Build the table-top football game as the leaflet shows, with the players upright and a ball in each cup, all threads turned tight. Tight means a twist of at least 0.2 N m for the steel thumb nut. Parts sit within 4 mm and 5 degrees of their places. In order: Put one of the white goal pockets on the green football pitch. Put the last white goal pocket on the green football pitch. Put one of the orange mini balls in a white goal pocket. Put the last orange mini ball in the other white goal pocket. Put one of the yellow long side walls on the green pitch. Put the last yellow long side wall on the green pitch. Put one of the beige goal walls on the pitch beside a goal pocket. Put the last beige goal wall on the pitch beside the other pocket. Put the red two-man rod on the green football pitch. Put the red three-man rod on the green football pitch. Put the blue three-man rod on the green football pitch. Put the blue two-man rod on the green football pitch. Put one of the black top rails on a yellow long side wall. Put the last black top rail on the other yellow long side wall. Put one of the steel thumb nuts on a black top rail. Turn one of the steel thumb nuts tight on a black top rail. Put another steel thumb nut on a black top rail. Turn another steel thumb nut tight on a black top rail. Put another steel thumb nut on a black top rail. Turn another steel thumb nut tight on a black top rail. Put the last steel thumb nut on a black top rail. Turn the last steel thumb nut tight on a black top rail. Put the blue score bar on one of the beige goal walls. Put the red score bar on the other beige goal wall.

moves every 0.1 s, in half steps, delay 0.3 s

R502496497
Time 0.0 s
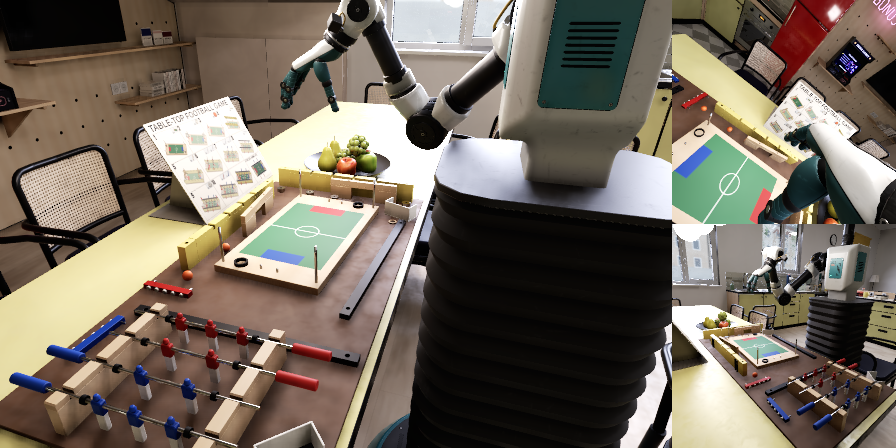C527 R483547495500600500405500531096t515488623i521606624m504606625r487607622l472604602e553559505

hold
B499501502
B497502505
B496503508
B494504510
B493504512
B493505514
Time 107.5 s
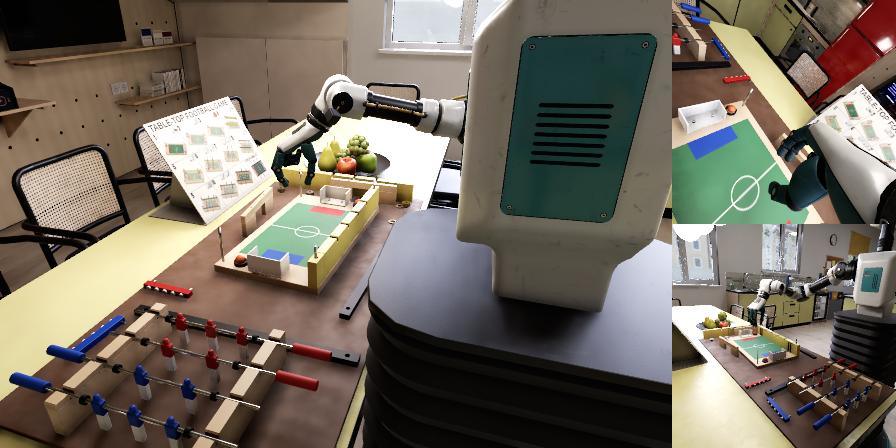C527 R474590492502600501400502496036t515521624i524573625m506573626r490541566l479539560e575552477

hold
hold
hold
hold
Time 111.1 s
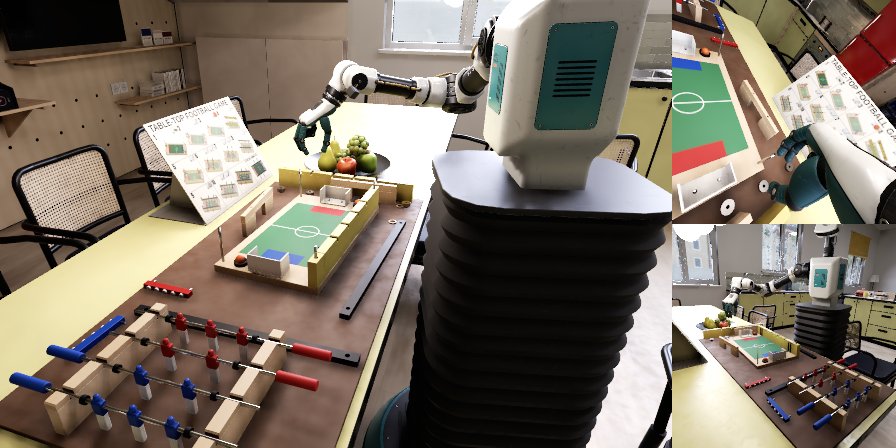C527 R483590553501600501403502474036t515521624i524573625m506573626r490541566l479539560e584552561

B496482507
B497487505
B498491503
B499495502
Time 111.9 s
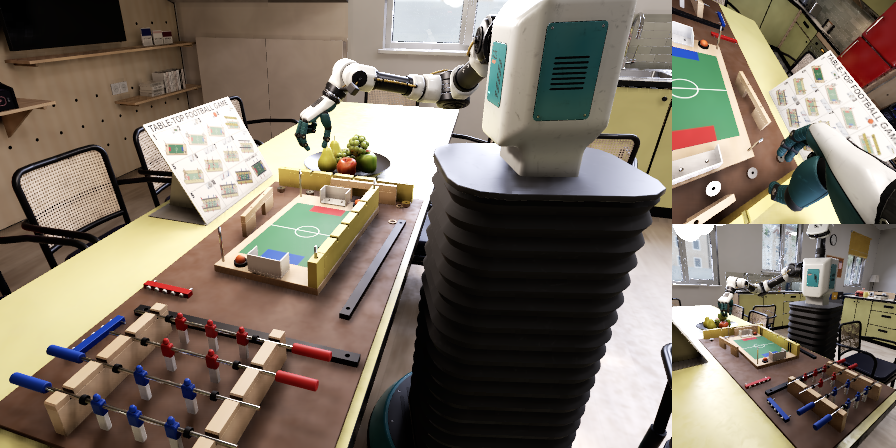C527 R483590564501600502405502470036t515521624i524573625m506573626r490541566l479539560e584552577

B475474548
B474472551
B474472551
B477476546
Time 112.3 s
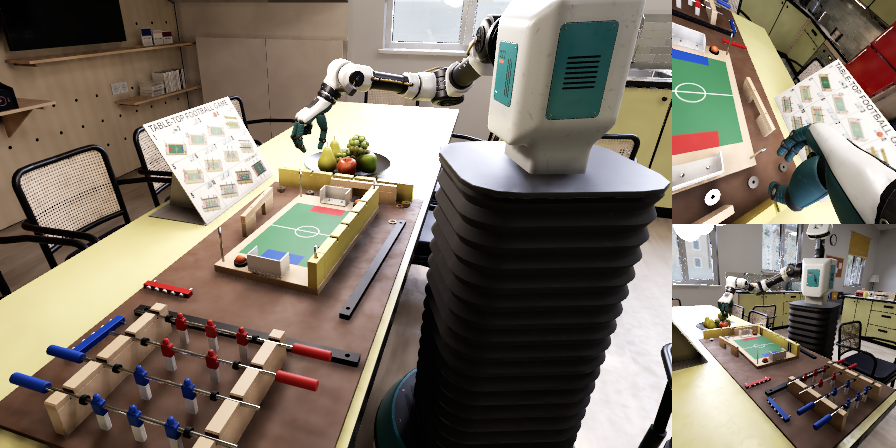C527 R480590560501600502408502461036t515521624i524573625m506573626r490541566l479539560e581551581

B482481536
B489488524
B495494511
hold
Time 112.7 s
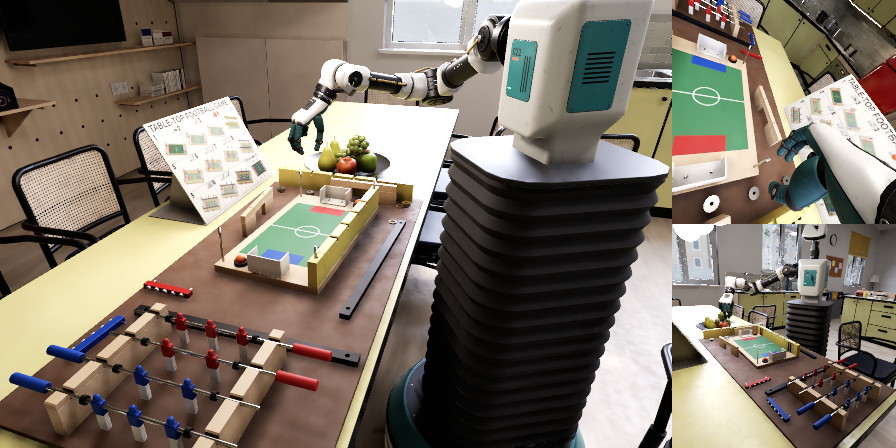C527 R478590555501600502414502449036t515521624i524573625m506573626r490541566l479539560e574552589

hold
hold
hold
hold
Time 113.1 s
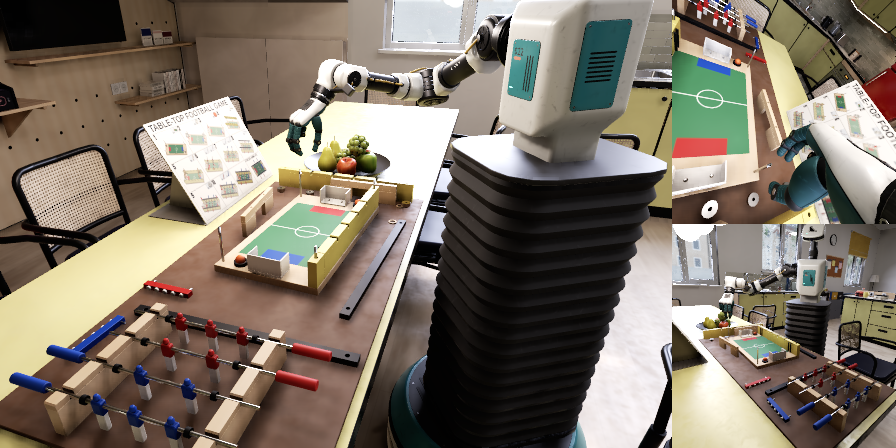C527 R477589553501600502416502446036t515521624i524573625m506573626r490541566l479539560e571552591

hold
hold
hold
R503508511500488500500
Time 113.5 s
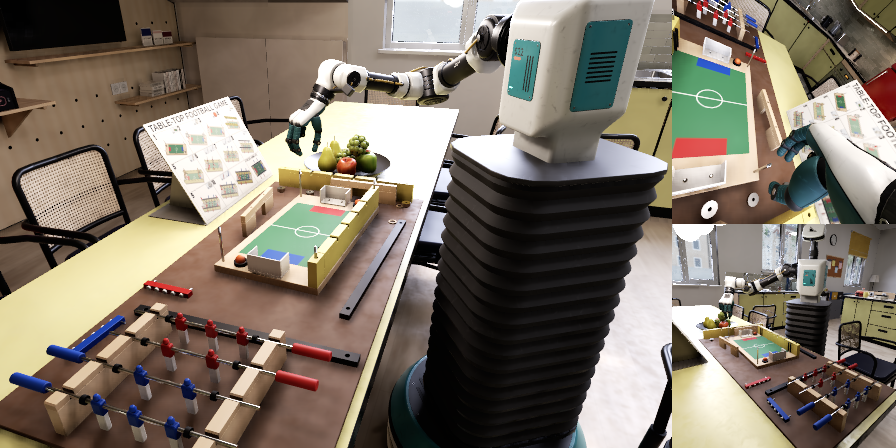C527 R477590553501600502416502446036t515521624i524573625m506573626r490541566l479539560e571552591

R507520529500476500500
R509530546500468500500
R509536553498462499500
R510540556497458501500
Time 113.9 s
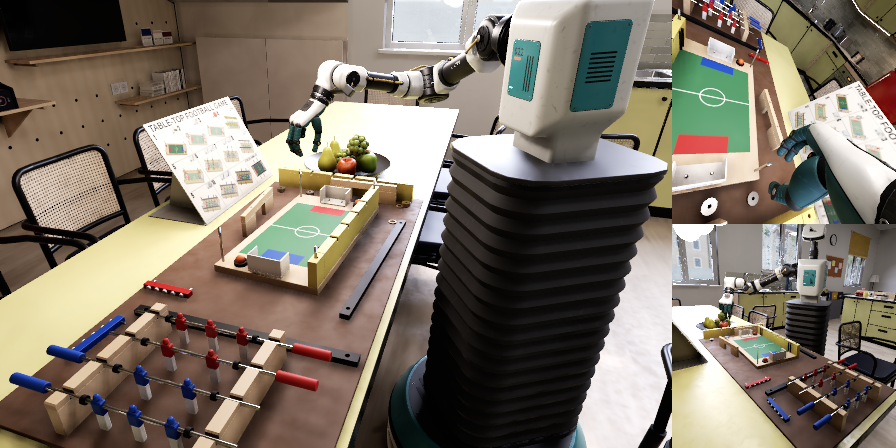C527 R477591555501600502419502442036t515521624i524573625m506573626r490541566l479539560e572551592

R511540554499456502500
R512540557499456502500
R513540555500456500500
R511534547500460500500
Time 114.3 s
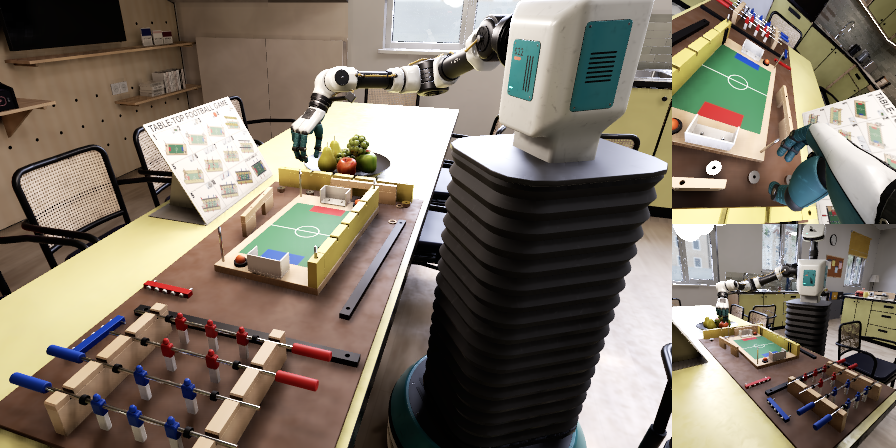C527 R479598564501600501434501425036t515521624i524573625m506573626r490541566l479539560e572546594

R508526534500468500500
R505512519
hold
hold
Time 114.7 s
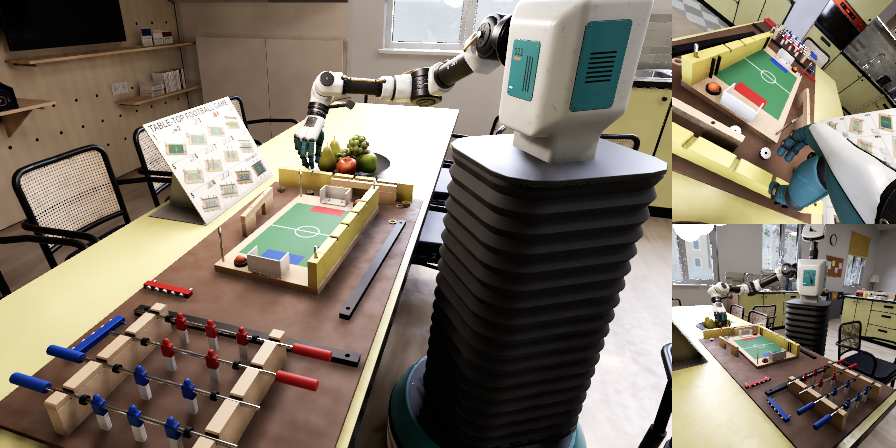C527 R481607576500600500462500408036t515521624i524573625m506573626r490541566l479539560e567552589

hold
R503496499500498500500
R503498499
R502510497
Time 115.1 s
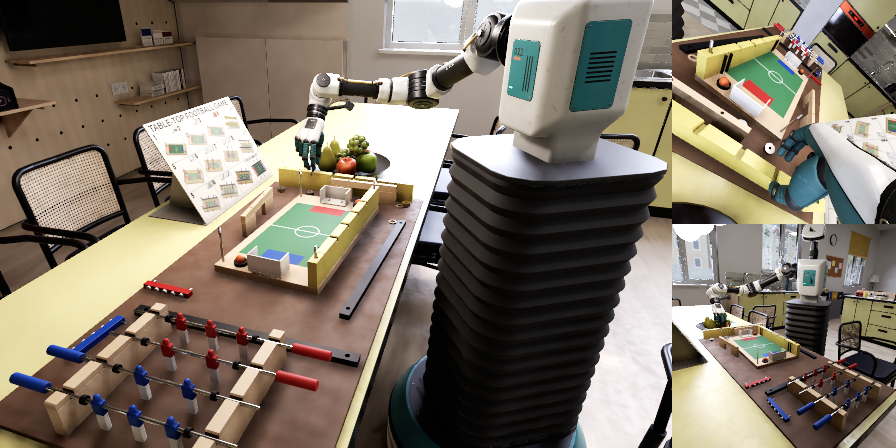C527 R481609578500600500466500406036t515521624i524573625m506573626r490541566l479539560e564554588

R502524497
R504534497
R503534499
R503532499
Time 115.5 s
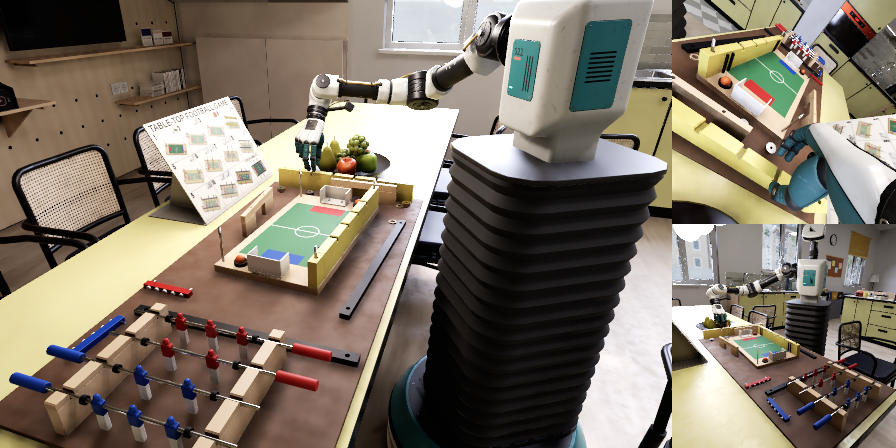C527 R481610578500600500467500406036t515521624i524573625m506573626r490541566l479539560e564554587

R501526498
R502514497
hold
R503496499
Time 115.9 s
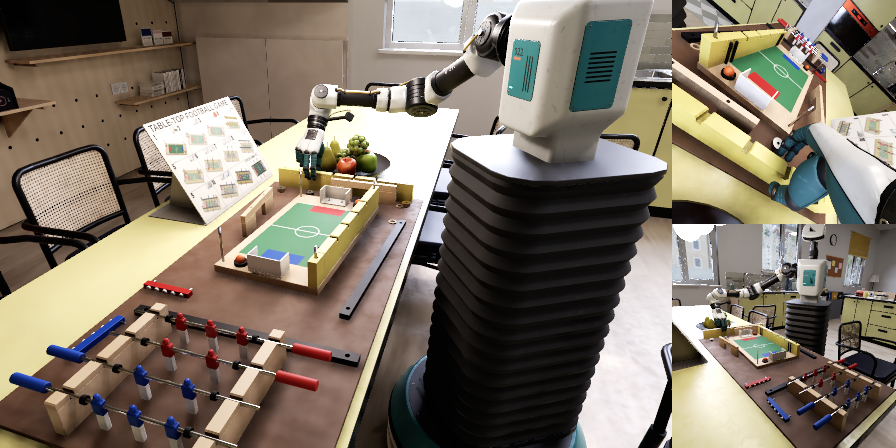C527 R481618578500600500466500406036t515521624i524573625m506573626r490541566l479539560e563559584

Rt500505500i500496500m500494500
hold
Rt500505500i500496500m500494500
Rt500504500i500496500m500494500
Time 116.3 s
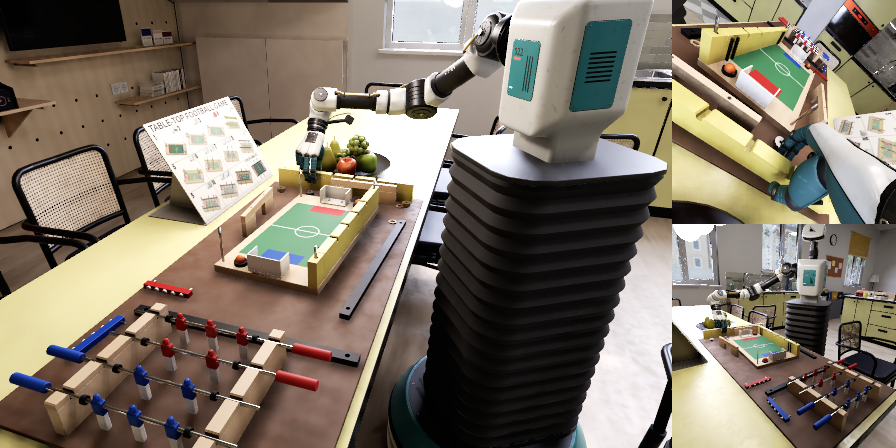C527 R481619578500600500467500406036t515521624i524572625m506572626r490541566l479539560e563560583

Rt500504500i500496500m500494500
Rt500504500i500496500m500494499
Rt500504500i500496500m500497499
Rt500499500i500496500m500500499
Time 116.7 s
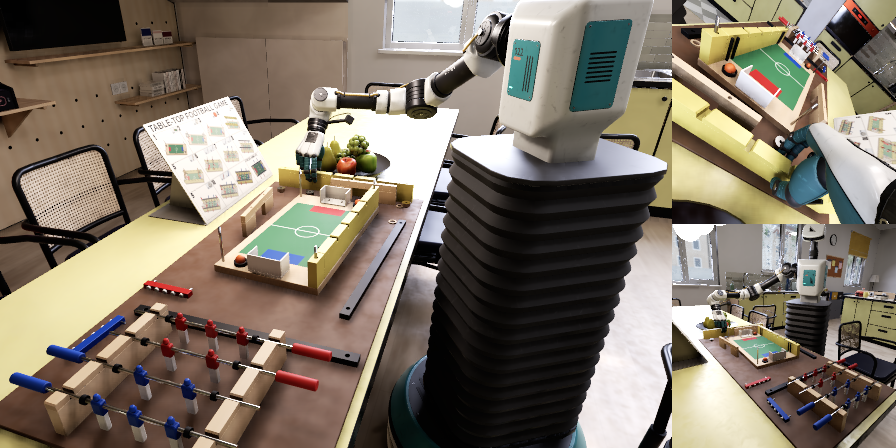C527 R481619578500600500466500406024t515527624i524568625m506565626r490541566l479539560e563560583

Ri500496500
Ri500495500
Rt500504499i499499500m500499500
Rt501511498i499497499m500496499r500500499l500500499
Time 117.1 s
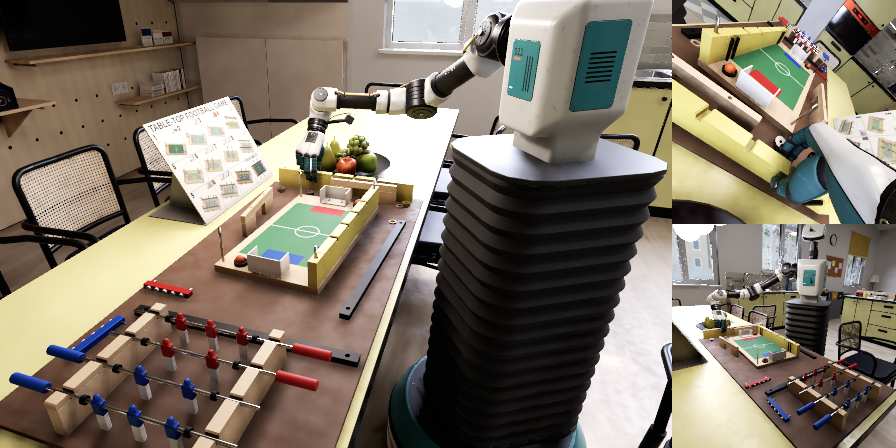C527 R481619578500600500466500406018t515528625i524562625m506562625r490541566l479539560e563560583

Rt501518495i499495497m500493497r500500497l500500497
Rt501518495i499493497m500493497l501500497
R498496499i499492497m499492497r500500497
R480496507r500500497l501501497
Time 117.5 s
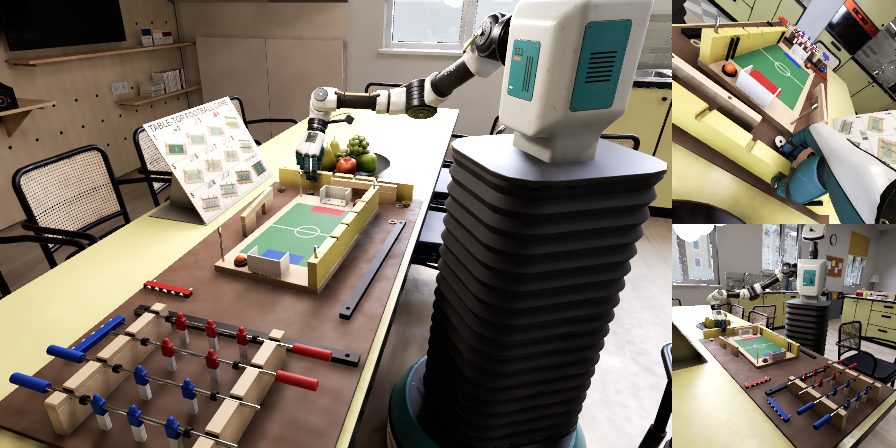C527 R481619578500600500466500406016t515530624i524561625m506561625r490541565l479539559e563560583

R457496515
R446496518r500500497l500500498
R450496516t501513496i499494498m500494497l500500499
R470496509t500504499i500498499m500498499r500500501l500500501
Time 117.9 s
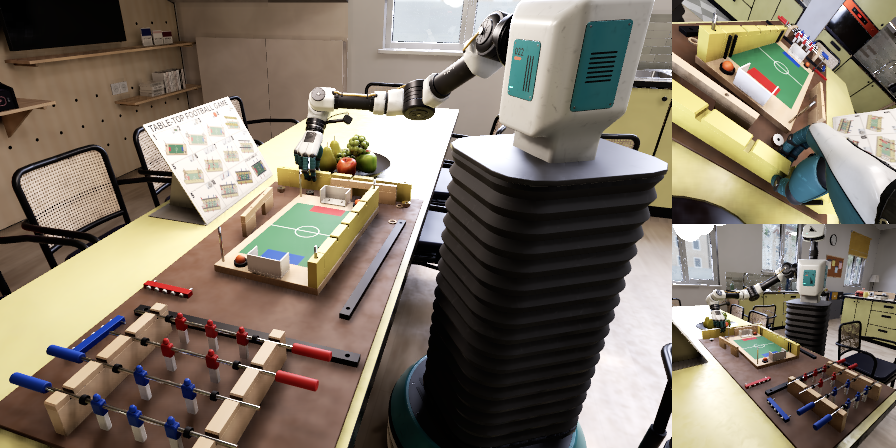C527 R479619580500600500466500406015t515531624i524561625m506561625r490541561l479539555e561560581

R490496501t500499500i500501500m500501500
Rt500497500i500503500m500503500
Rt500495500i500505500m500505500
Rt499491500i500510500m500511500r500500502l500500502
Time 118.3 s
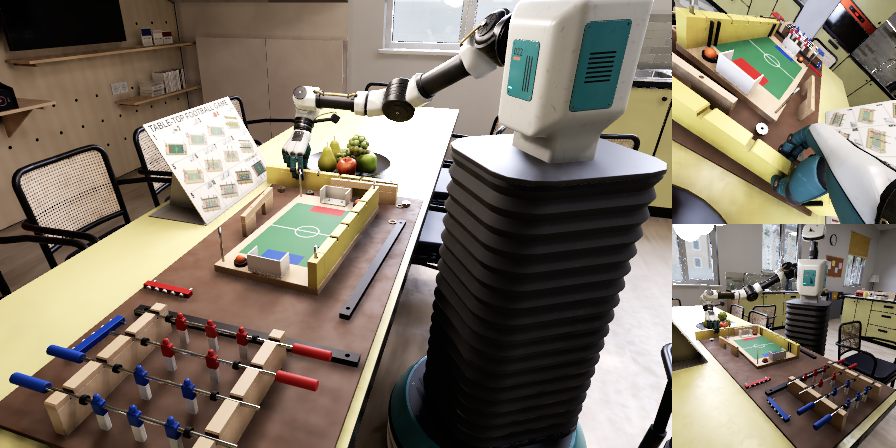C527 R470620582500600499466500406016t516530624i524561625m506561625r491540560l479540554e545558571

Rt499494500m500509501
Rr500500502l500499502
Rm500501500r500500502l500500502
R504494497l500500502
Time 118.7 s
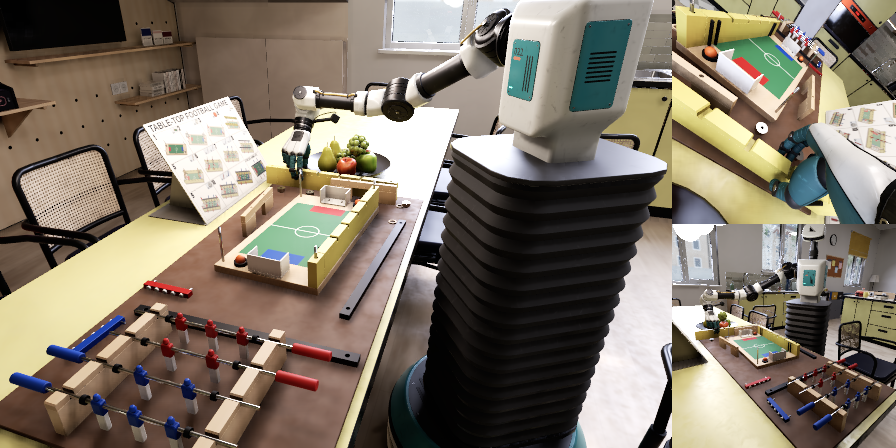C527 R470620582500600500467500406031t515523624i524569625m506569625r491540562l479540556e545558571

R504490497r500500502
R504474497l500500501
R504454497
R504444497
R504446497
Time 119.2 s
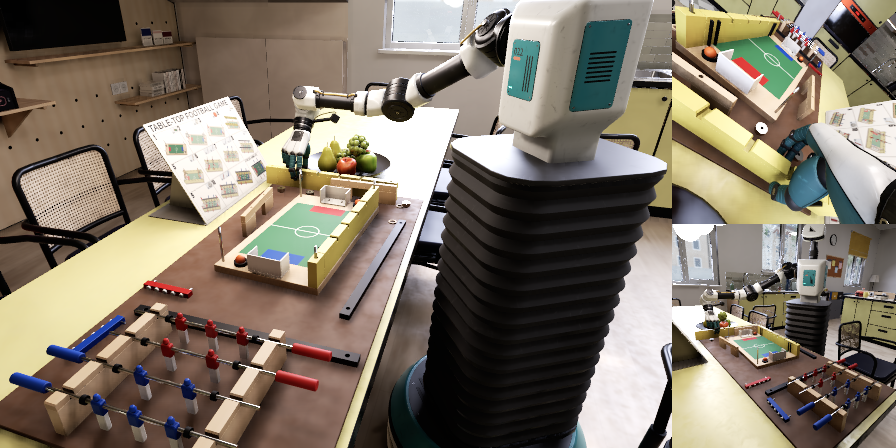C527 R470619582500600500466500406036t515521624i524573625m506572625r491540565l479539559e545558571

R504464497
R504484497
hold
hold
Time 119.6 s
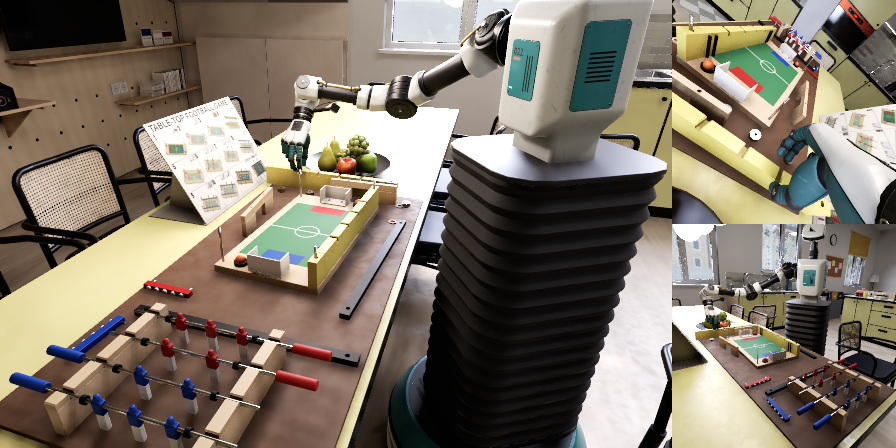C527 R470611582500600500466500406036t515521624i524573625m506572625r491540565l478539559e548557575

R523496492497500489500
R548494483491502475500
R576496474486502460500
R589496467481502451500
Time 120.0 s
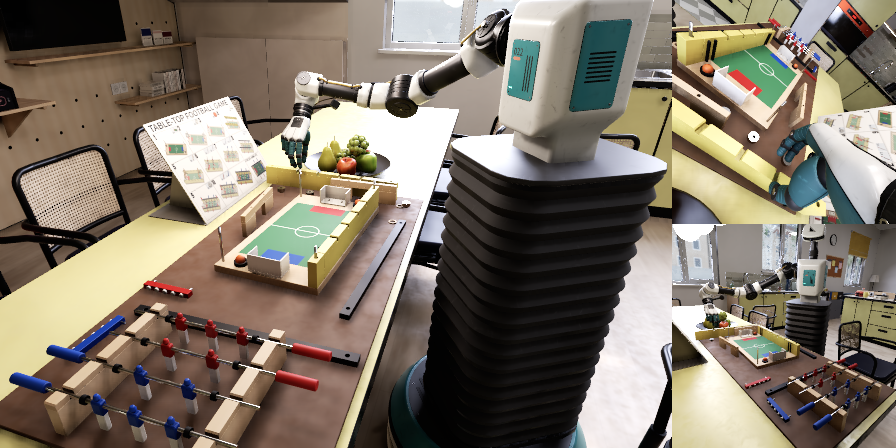C527 R470609582500600500466500406036t515521624i524573625m506572625r491540565l478539559e548556576

R584496469482502454500
R563496478487502465500
R535496487492502482500
hold
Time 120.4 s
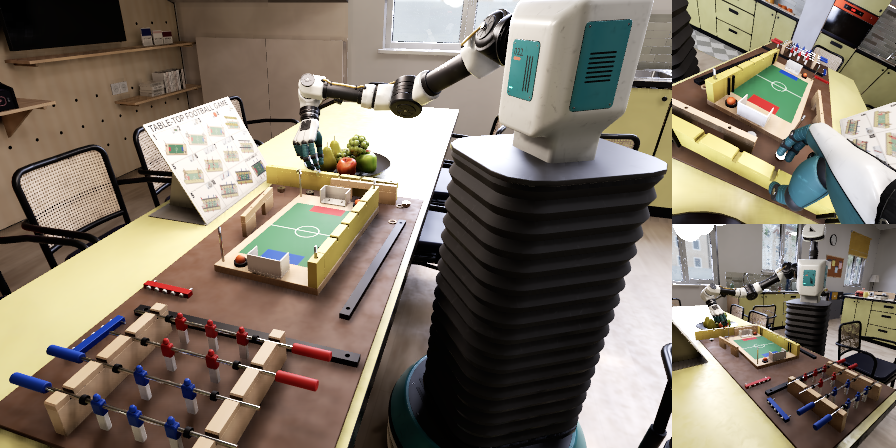C527 R486608577528595490465500406036t515521624i524573625m506572625r491540565l478539559e552557578

R504496497
hold
hold
hold
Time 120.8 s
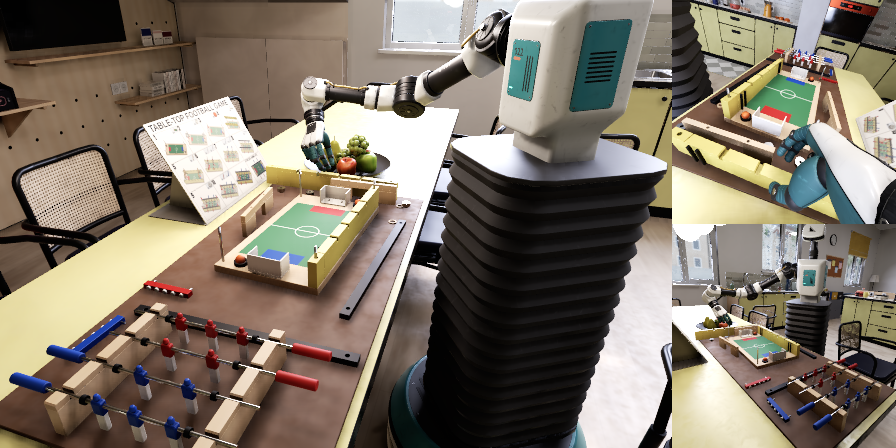C527 R492608575539591485464500407036t515521624i524573625m506572625r491540565l478539559e554558579

hold
R504494497
R505494496
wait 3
R503514499501500498500
R503532499
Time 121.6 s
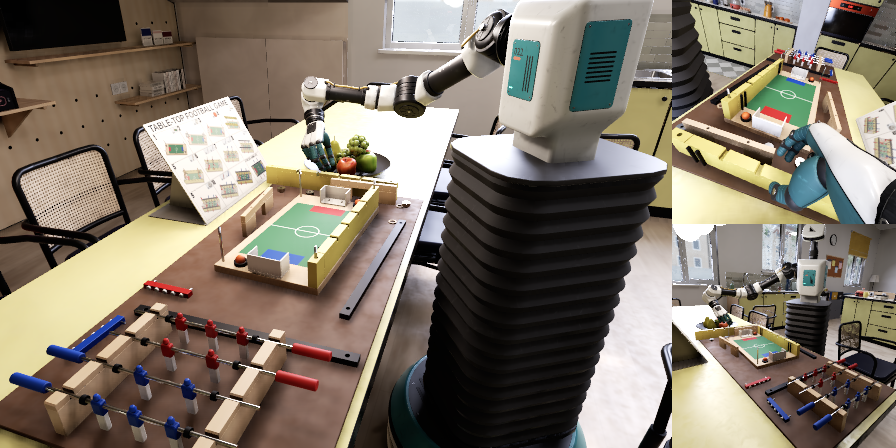C527 R493608574539591485464500407036t515521624i524573625m506572625r491540565l478539559e554558579

R502542497
R502536497
R504520497
R504504497
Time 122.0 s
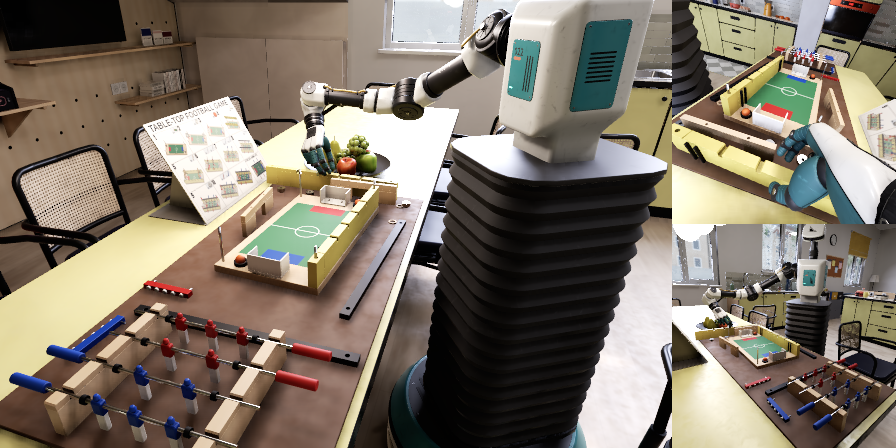C527 R493613574540590485464500407036t515521624i524573625m506572625r491540565l478539559e553559577

hold
R503496499t500505500i499496500m500495500
hold
Rt500505500i500496500
Rt500504500i500496500m500495500
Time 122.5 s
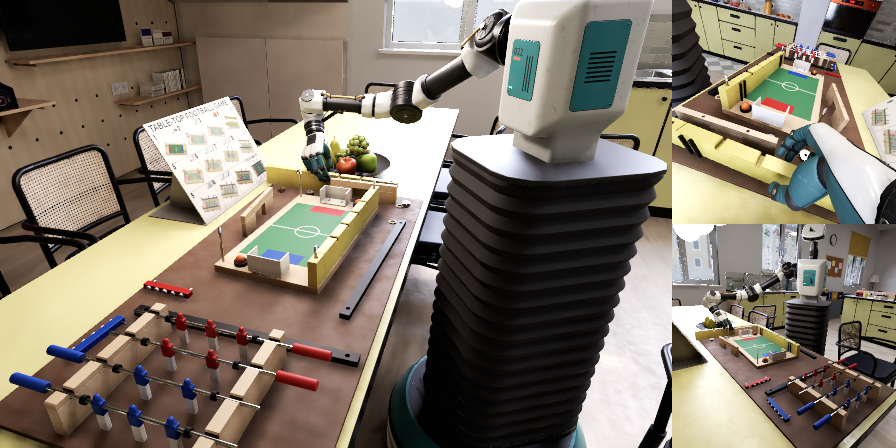C527 R493617574540590485464500407036t515521624i524573625m506572625r491540565l478539559e551560575

Rt500504500
Rt500504500i500496500m500495500
R504496497t500504500i500496500m500495500
Rt500504500i500496500m501500500
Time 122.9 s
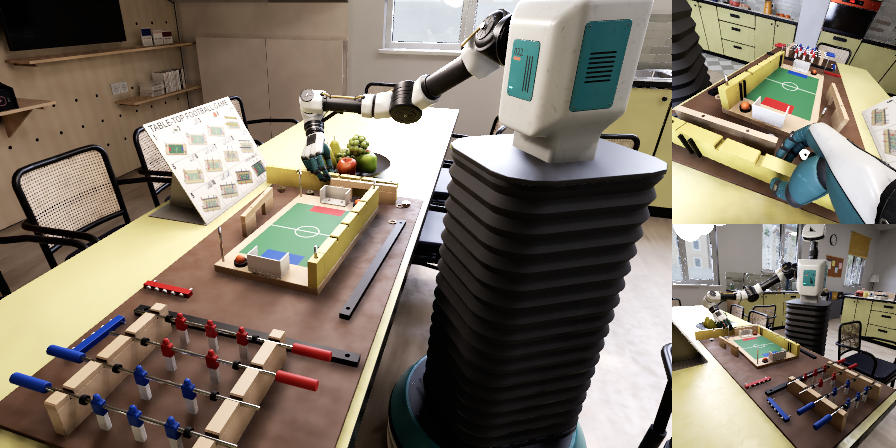C527 R493617574540590485464500407025t515527624i524568625m506566625r491540565l478539559e551560574

Rt500499500i500496501m500501500
Rt500501499i500501500m500498499
Rt501508498i499498499m499495499
Rt501515496i499494497m499492497r499500497l501500497
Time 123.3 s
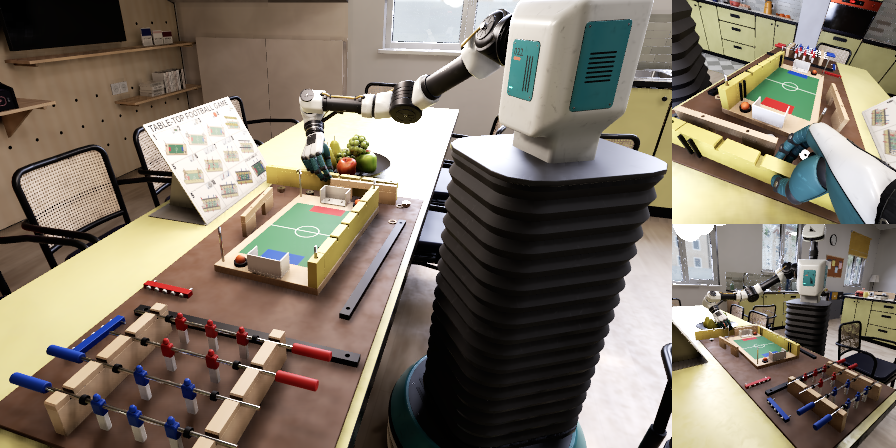C527 R493617574540591485464500407017t515530625i524563625m506563626r491540565l478539559e551560574

R504494497t502518494i499492497m500491496
R503480499t501517495m500491496r500500497
R503466499i499493498r500500497l501500498
R503456499l501500498
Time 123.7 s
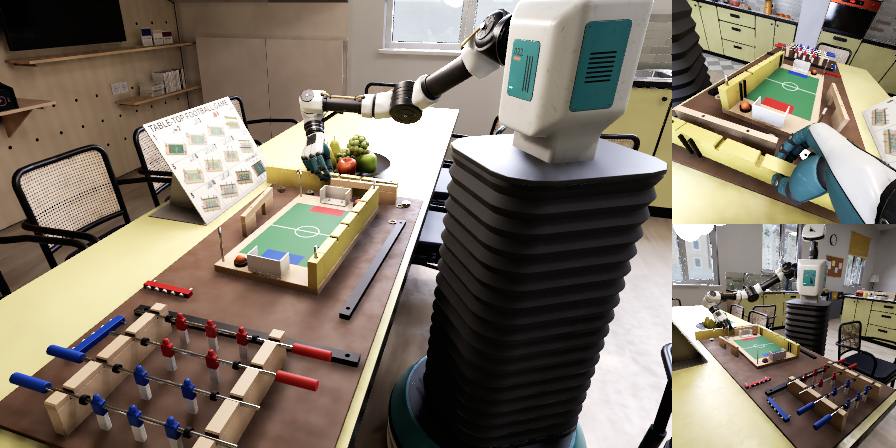C527 R493617574540590485464500407015t515532624i523562625m506562625r490540564l479539558e551560574

R502456497r500500497l500500498
R502468497r500501497l500500498
hold
R504494497r500501498l500501498
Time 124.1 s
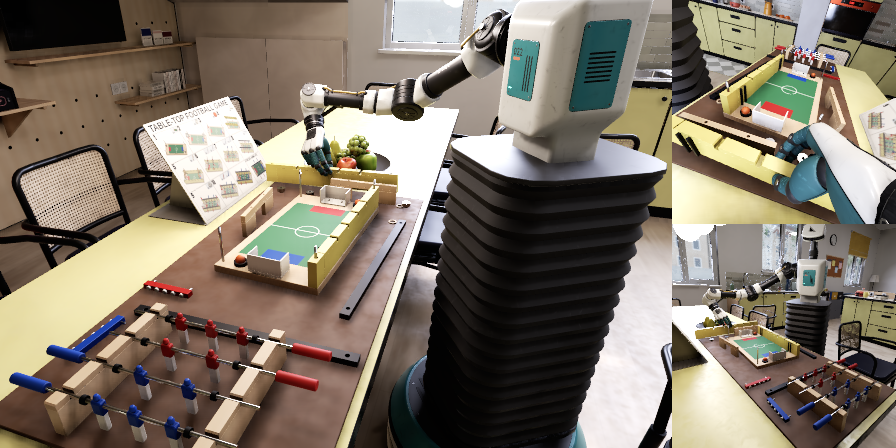C527 R493612574540591485464500407015t515532624i524562625m507562625r490540561l479539555e553559577

hold
hold
R502468497r500501499l500501499
R499440493502504501500
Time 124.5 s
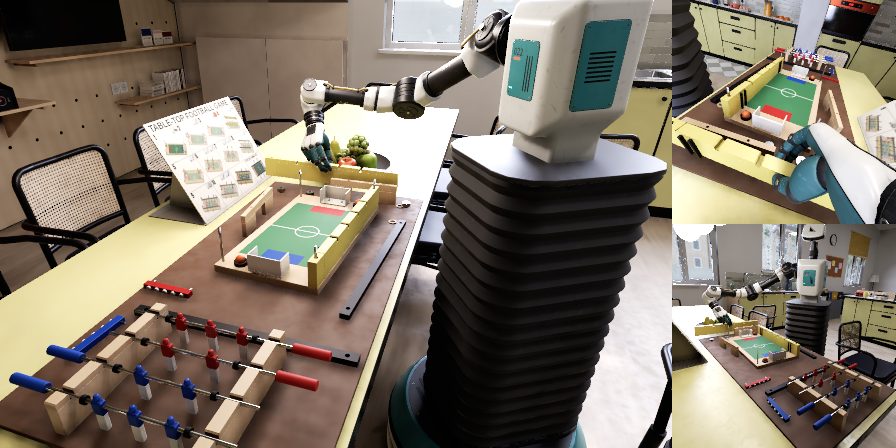C527 R493609574540590485464500407015t515532624i524562625m506562625r490541558l479540553e553558578

R492412482502512501500
R484404464500524500500t502516495m499490496r499501499l500501499
R468410441500540500500
R460428423500552500500
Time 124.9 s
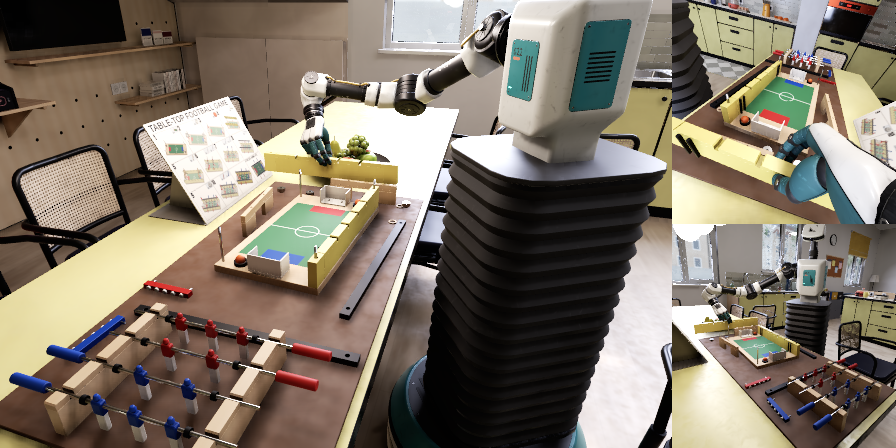C527 R492604574540591485463501407015t515532624i524562625m507562625r490542557l478541552e555556580

R453448408498560499500
R450462401497566501500
R450472401499566502500
R449472403499566502500
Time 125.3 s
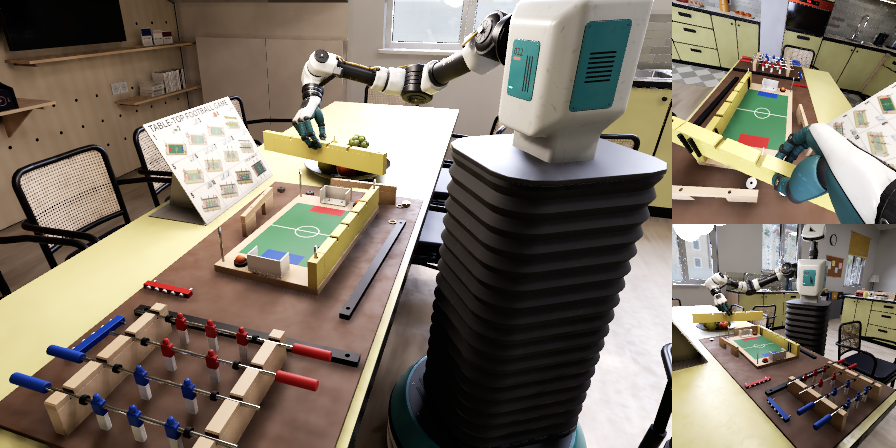C527 R485587561534591475438502422015t515532624i523562625m506562625r490543556l478542551e560550588

R449472403499564502500
R450472404499562502500
R454474410500558500500
R455476416500556500500
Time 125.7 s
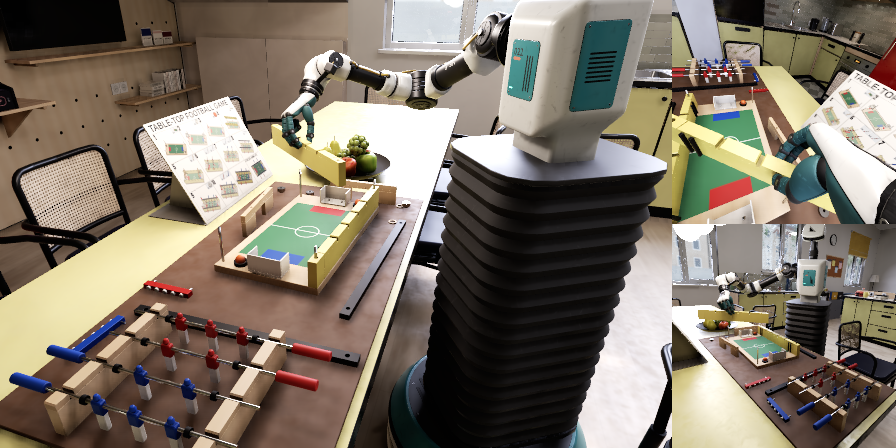C527 R474581541519591462410501457015t515532624i523562625m506562625r490543556l478542551e563554587

R457476417502556501500
R459476418502554501500
R460480416500554500500
R462492420501552498500
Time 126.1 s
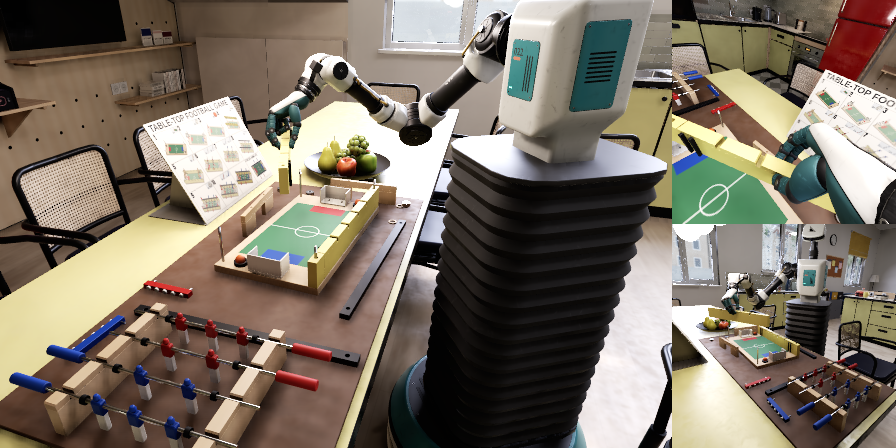C527 R465578525505590457400501491015t515532624i523562625m506562625r490543556l478542551e556574563

R475524438501538498500
R490558465503520499500
R497560489
R501536498
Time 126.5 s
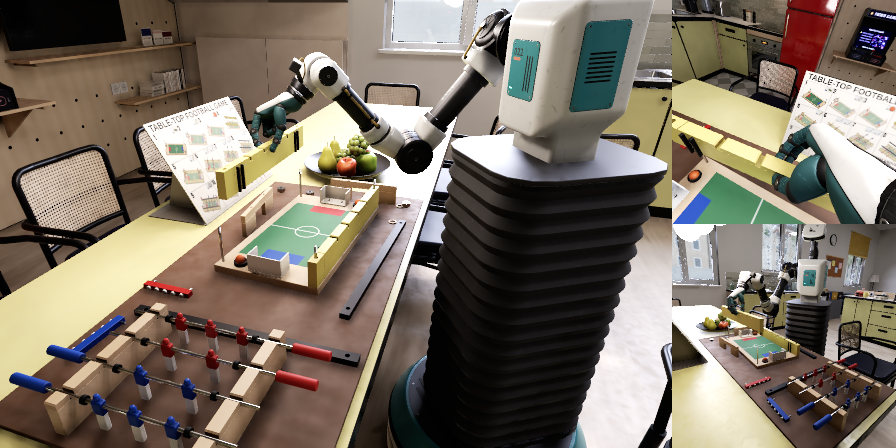C527 R455575509488590458404501529015t515532624i523562625m506562625r490543556l478542551e547582524

R501514498
R502508497
R502504497t501517494i499494498
R504502497
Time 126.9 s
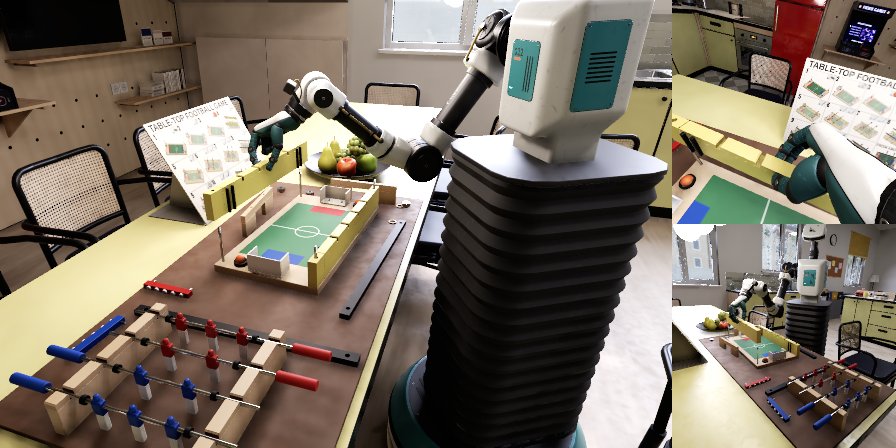C527 R454585505485590460407501537015t515532624i523562625m506562625r490543556l478542551e551585516

R503504499
R503504499
hold
hold
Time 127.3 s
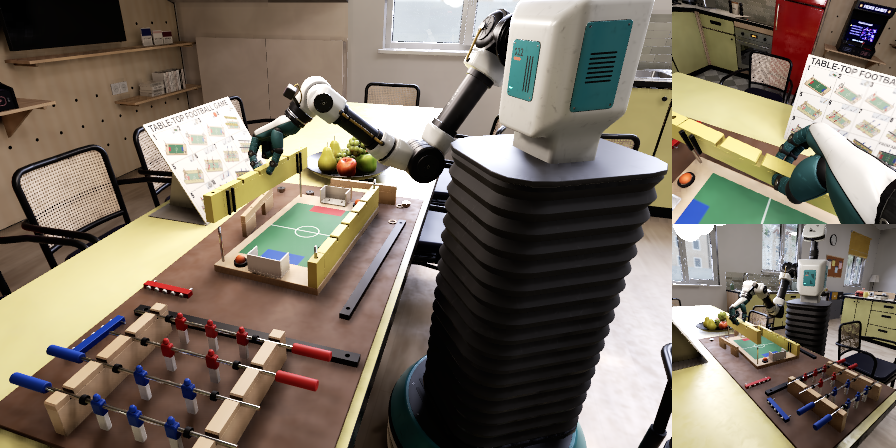C527 R454588504485591460407501537015t515532624i523562625m506562625r490543556l478542551e553585516

hold
hold
R503496499
R503496499502500501500
